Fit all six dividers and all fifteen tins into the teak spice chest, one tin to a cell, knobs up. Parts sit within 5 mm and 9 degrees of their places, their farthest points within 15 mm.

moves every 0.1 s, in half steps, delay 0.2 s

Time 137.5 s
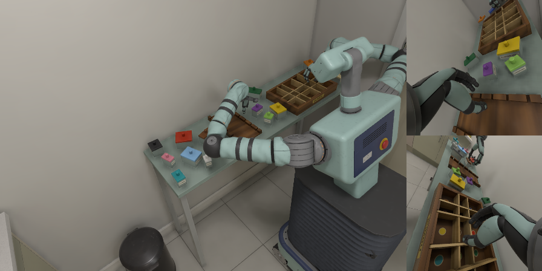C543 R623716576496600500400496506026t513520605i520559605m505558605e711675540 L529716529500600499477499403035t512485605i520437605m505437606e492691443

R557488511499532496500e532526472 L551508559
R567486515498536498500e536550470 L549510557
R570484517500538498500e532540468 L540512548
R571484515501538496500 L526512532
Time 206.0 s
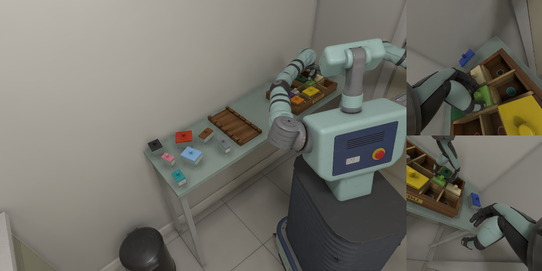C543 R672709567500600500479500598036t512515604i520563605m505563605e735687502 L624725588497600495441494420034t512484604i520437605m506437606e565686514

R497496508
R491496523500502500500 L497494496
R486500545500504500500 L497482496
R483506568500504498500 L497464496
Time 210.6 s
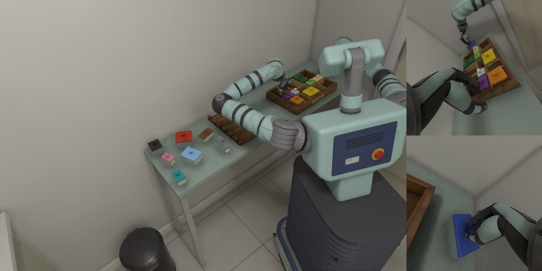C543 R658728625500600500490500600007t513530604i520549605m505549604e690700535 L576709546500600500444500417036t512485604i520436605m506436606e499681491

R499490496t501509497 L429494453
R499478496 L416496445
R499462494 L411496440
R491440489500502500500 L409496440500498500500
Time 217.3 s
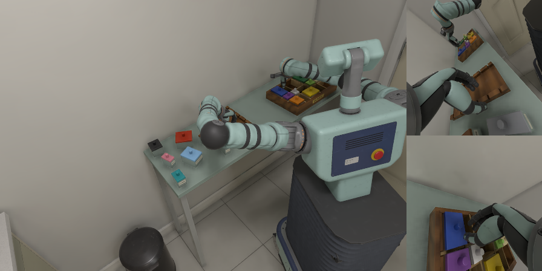C543 R587718571500600505512495599024t513521604i520558605m504557605e656698538 L502717492501600501433501426036t512485604i520436605m506436606e494650407

R603478453494480499500e615472501 L478516479
R601478452494482499500e614468490 L493510493
R601480454494482497500 L500504498500502502500
R601478454496480498500
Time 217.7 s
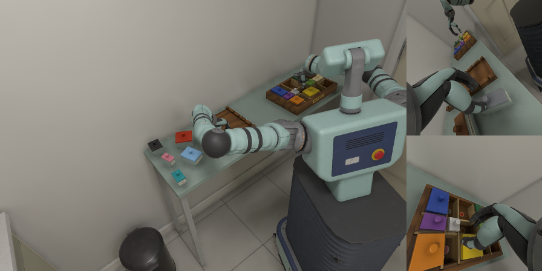C543 R610713561499600503497497600036t513515604i520564606m505563606e683691538 L497721486501600500431501428036t512485604i520436605m506436606e494653405

R601478454496482499500
R594482458496484499500e595504454
R573488467496486498500
R549496476496490498500
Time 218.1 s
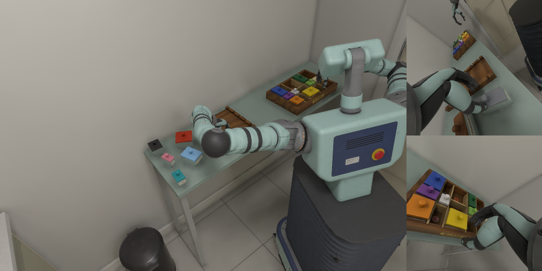C543 R631709552499600501483498599036t513515604i520564606m505563606e706690530 L497722486500600501430501429036t512485604i520436605m506436606e494653405

R526498487
hold
hold
R500498498500500500500
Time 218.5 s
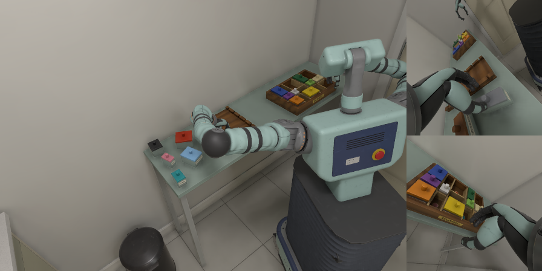C543 R638709549500600500479500598036t513515604i520564606m505563606e713691526 L497722486500600501430500429036t512485604i520436605m506436606e494653405

hold
L502500498t501494500i500505500m500506500
L502508498t501488500i500511500m500512500
L502514498t500488500i500512500m500513500
L500516498t500498500i500503500m500502499
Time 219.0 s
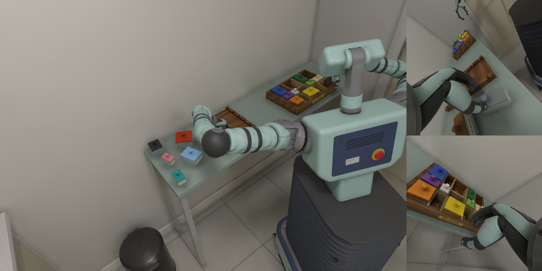C543 R637709549500600500479500598036t513515604i520564606m505563606e713691526 L497722486500600501430500429031t513483605i520439605m506439606e494653405

L500516498t500495498i500503499m499503498
L502514498498500502500t500497500i500504500m500503500
R502496498 L502510498t500497500
L502504498t500498501
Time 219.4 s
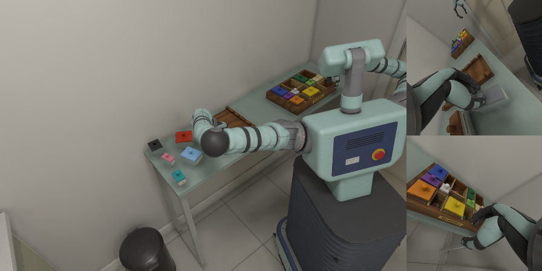C543 R637709549500600500479500598036t513515604i520564606m505563606e713691526 L497727486500600500430500429014t513474604i520447605m505447605e493654407

L502502498t500499499i500500499m500501499
Lt501494498i500502499m499502498
Lt501489496i499504498m499504497
L500496498
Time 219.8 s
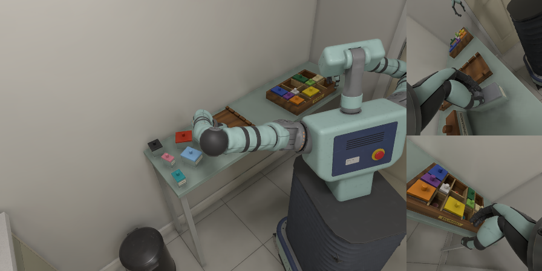C543 R637709549500600500479500598036t513515604i520564606m505563606e713690526 L497728486500600499430499429010t513473604i520450605m506450605e492654407

Lt501490497i499505498m500505498
Lt500495498i500503499m500503499
L500494498502500500500
hold
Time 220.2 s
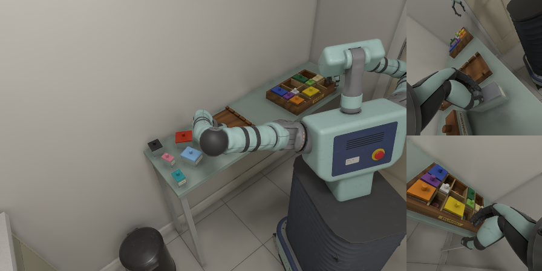C543 R637709549500600500479500598036t513515604i520564606m505563606e713690526 L496728486500600499430499429007t513470603i520451604m505450604e492654407

L502492498
L502480500
L502464500
L509444505
